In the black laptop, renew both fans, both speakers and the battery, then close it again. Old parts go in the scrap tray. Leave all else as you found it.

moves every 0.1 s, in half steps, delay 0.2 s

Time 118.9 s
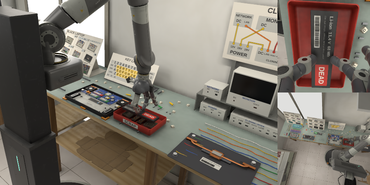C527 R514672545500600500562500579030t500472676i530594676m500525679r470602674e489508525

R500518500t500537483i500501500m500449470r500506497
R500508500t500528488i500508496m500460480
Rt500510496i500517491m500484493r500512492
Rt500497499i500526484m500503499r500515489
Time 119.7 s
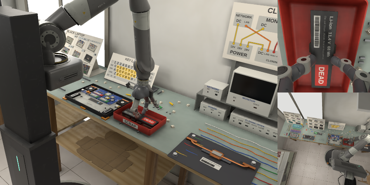C527 R514678544500600500562500579035t500469675i530620661m500528678r470617664e492514529

Rr500505496
Rm500499500r500505495
Ri500501499
Rr500504496
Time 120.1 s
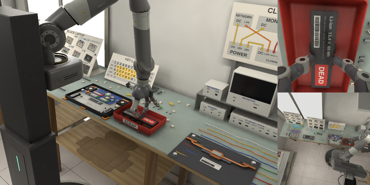C527 R514678544500600500562500579040t500467676i530624658m500531678r470621660e492514529

hold
R500498500
R500484500
R498470501
R496460502r500505496
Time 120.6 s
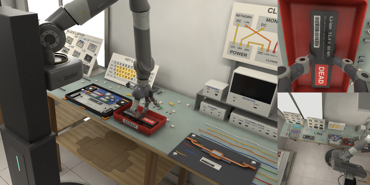C527 R514678545500600500562500579039t500468676i530625657m500530678r470621660e492514529

R494458506500496500500
R481474519500486500500
R463492538500476500500r500501499
R444498557500464500500
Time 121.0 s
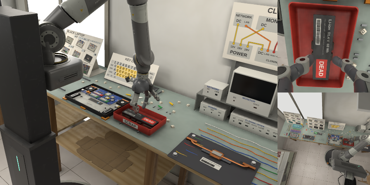C527 R513670545500600500561500580039t500468676i530625657m500530678r470624658e488507526

R428500570498454501500
R422500575500450500500
R422500578500450500500
R422500578500450500500
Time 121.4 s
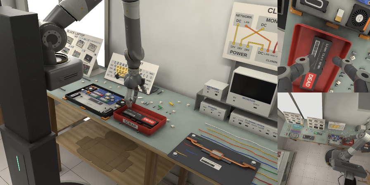C527 R499669559500600500533500595039t500468676i530625657m500530678r470625656e482505536

R420500579500448500500
R422500578500448500500
R422500578500450500500
R422500578500450500500
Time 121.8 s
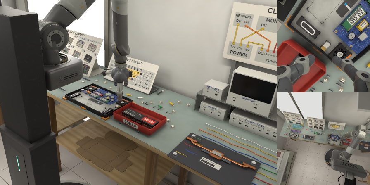C527 R481669577500600500493500600039t500468676i530625657m500530678r470625656e472504551

R422500578500450500500
R422500578500450500500
R422500578501450502500
R422500578501450502500e482518530
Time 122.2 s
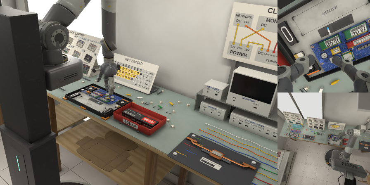C527 R464669594501600500455500589039t500468676i530625657m500530678r470625656e462506562

R422498578500448500500
R422500578500448500500
R422500578500450500500
R422500578500450500500
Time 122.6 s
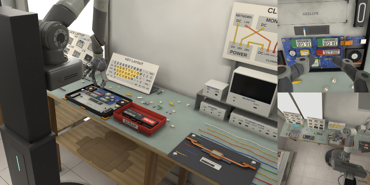C527 R446669612500600500423500564039t500468676i530625657m500530678r470625656e456510570

R422500578501448502500
R422500578501450502500
R422500578503450501500
R422500578502450499500
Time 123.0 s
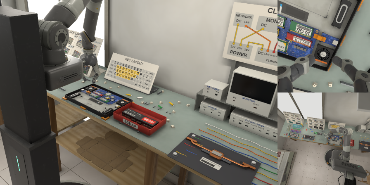C527 R429669629500600499404500529039t500468676i530625657m500530678r470625656e451517579

R422500578500450500500
R422500578501450502500
R422500578503448501500
R422500578502448499500
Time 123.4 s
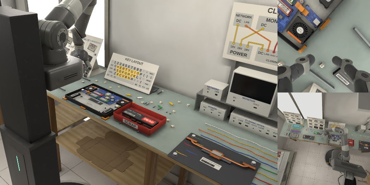C527 R411669647500600499400500490039t500468676i530625657m500530678r470625656e445526587

R419500577502448499500
R422500578503450501500
R423500577501450502500
R431502571502454499500
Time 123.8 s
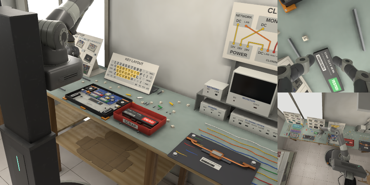C527 R393669665500600499412500452039t500468676i530625657m500530678r470625656e434539595

R439506560502462499500
R456510541503472501500
R476512524503484501500
R492506511
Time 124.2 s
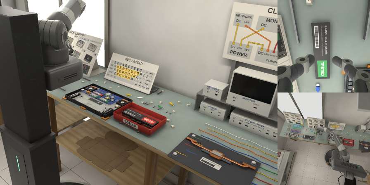C527 R378670679500600499432499426039t500468676i530625657m500530678r470625656e419554601

R499502503
hold
hold
R501516502
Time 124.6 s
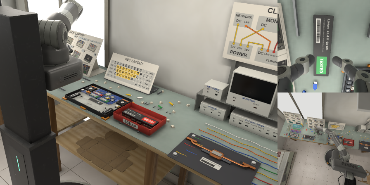C527 R377672681500600500436500423039t500468676i530625657m500530678r470625656e415559601

R499534503
R499548503
R501552502
R499542498
